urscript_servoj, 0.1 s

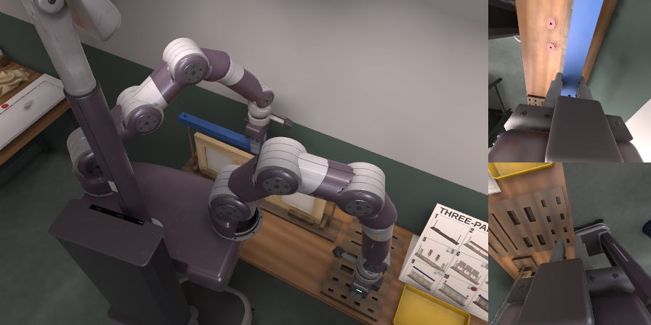R joints 84 38 50 80 0 12 16, 100 -539 152, 0 0 -100, -99 17 0, 21. L joints -43 61 -19 97 0 42 123, 407 -134 299, -2 1 -100, 99 -16 -2, 30. Torso joints 893. Base. Camera -400 -393 1276, 58 22 -78, 34 -94 -2
servoj([1.4602, 0.6601, 0.8712, 1.3958, 0.0066, 0.2110, 0.2752]) # right
rq_move(198) # right
servoj([-0.7441, 1.0694, -0.3275, 1.6890, 0.0075, 0.7281, 2.1500]) # left
rq_move(174) # left
set_torso([0.893])
set_base([0.000, 0.000, 0.0000])

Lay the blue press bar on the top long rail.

servoj([1.4611, 0.6601, 0.8713, 1.3959, 0.0065, 0.2109, 0.2745]) # right
servoj([-0.7432, 1.0798, -0.3234, 1.6815, 0.0052, 0.7143, 2.1518]) # left
rq_move(201) # left
